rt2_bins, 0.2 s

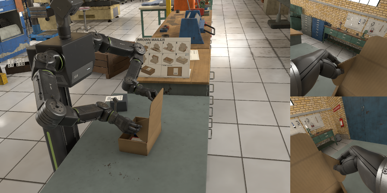R 487 -117 179, 60 60 -53, 71 -71 0, 0, tips 14 35 104, 17 45 105, 2 43 104, -10 40 101, -23 41 92. L 475 150 178, 65 -54 -54, -65 -76 -1, 0, tips 14 -33 104, 18 -44 105, 2 -41 104, -9 -39 102, -23 -40 92. Base. Camera 1020 -1177 900, -38 82 -43, 92 39 -6

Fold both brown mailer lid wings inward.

0 128 128 128 128 128 128 255 128 128 128 128 128 128 128 128 128 128 128 128 128 128 128 128 128 128 128 128 128 255 127 128 128 128 128 128 128 128 128 127 127 128 128 128 128 128 128 128
